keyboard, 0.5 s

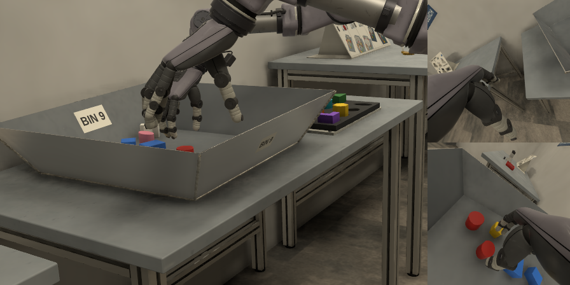R -88 337 1388, 0 100 0, -70 0 -72, 62, tips 15 9 125, 24 85 126, 5 85 126, -11 40 66, -27 38 59. L -38 193 867, 0 100 0, 100 0 -9, 96, tips 15 12 123, 26 -105 124, 5 -106 125, -16 -106 122, -40 -102 103. Base. Camera 1149, -1 26 97, 100 6 0

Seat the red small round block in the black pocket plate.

R> d1 f38 w1 x10 thumb 0 5 0 index 0 -4 0 middle 0 -5 0
